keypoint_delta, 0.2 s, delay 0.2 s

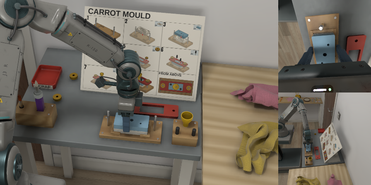R -7 933 898, 1 100 -2, 11 1 99, 66. Base. Camera 982, 2 67 74, 100 -3 0

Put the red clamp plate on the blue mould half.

R503479504 B500500500
